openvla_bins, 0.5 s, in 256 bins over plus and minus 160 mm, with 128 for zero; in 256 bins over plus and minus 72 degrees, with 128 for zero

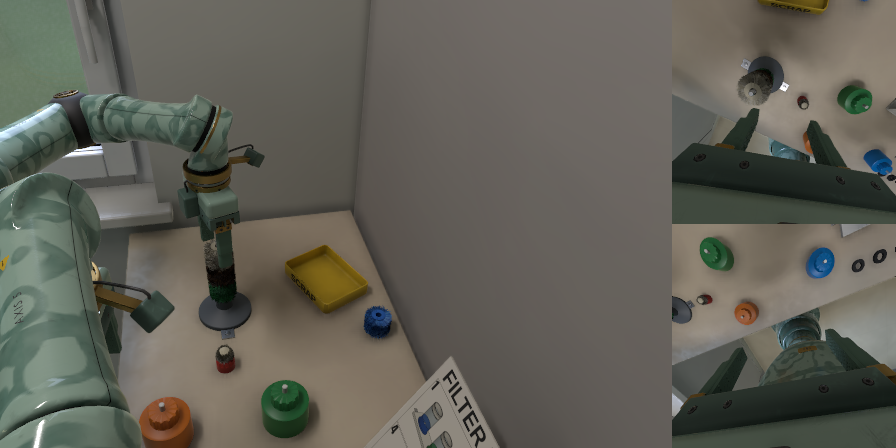R -245 169 558, -5 79 61, 8 61 -79, 110. L -194 35 884, -4 81 59, 52 52 -68, 68. Base. Camera 786, 5 -79 -61

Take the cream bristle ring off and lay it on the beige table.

128 128 128 128 128 128 255 120 133 178 128 131 130 157 128 128 128
